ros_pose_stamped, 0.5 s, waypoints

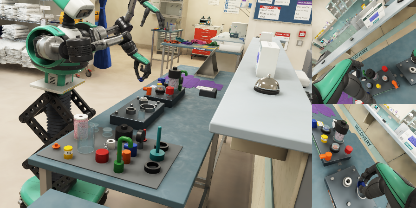R 449 1 201, -1 0 -100, 92 38 -1, 9, tips 14 34 124, 24 58 126, 6 57 125, -10 43 58, -22 41 52. L 426 253 447, 0 1 -100, -100 0 0, 96, tips 15 12 123, 21 -106 124, 4 -106 125, -13 -107 122, -28 -104 102. Base. Camera 818 -1459 575, -18 93 -33, 97 21 8
right_pose: {position: {x: 0.4495, y: 0.0008, z: 0.2006}, orientation: {x: -0.555, y: -0.832, z: 0.002, w: 0.005}}
right_gripper: {position: 0.0089}
right_thumb: {thumb_x: 0.0143, thumb_y: 0.0338, thumb_z: 0.1243}
right_index: {index_x: 0.0239, index_y: 0.0582, index_z: 0.1258}
right_middle: {middle_x: 0.0062, middle_y: 0.0571, middle_z: 0.1246}
right_ring: {ring_x: -0.0096, ring_y: 0.0427, ring_z: 0.0577}
right_little: {little_x: -0.0218, little_y: 0.0407, little_z: 0.0521}
left_pose: {position: {x: 0.4264, y: 0.2527, z: 0.4469}, orientation: {x: -0.708, y: 0.706, z: 0.001, w: 0.002}}
left_gripper: {position: 0.0960}
left_thumb: {thumb_x: 0.0151, thumb_y: 0.0120, thumb_z: 0.1231}
left_index: {index_x: 0.0211, index_y: -0.1057, index_z: 0.1242}
left_middle: {middle_x: 0.0040, middle_y: -0.1062, middle_z: 0.1253}
left_ring: {ring_x: -0.0125, ring_y: -0.1069, ring_z: 0.1215}
left_little: {little_x: -0.0281, little_y: -0.1044, little_z: 0.1022}
base: {forward: 0.0000, left: 0.0000, turn_left: 0.000}

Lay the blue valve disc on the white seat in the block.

right_pose: {position: {x: 0.4626, y: 0.0300, z: 0.1165}, orientation: {x: -0.555, y: -0.832, z: -0.001, w: 0.003}}
right_gripper: {position: 0.0000}
right_thumb: {thumb_x: 0.0155, thumb_y: 0.0405, thumb_z: 0.1224}
right_index: {index_x: 0.0236, index_y: 0.0536, index_z: 0.1247}
right_middle: {middle_x: 0.0062, middle_y: 0.0563, middle_z: 0.1241}
right_ring: {ring_x: -0.0097, ring_y: 0.0428, ring_z: 0.0576}
right_little: {little_x: -0.0214, little_y: 0.0408, little_z: 0.0529}
left_pose: {position: {x: 0.4263, y: 0.2523, z: 0.4468}, orientation: {x: -0.708, y: 0.706, z: 0.001, w: 0.002}}
base: {forward: 0.0000, left: -0.0001, turn_left: 0.000}
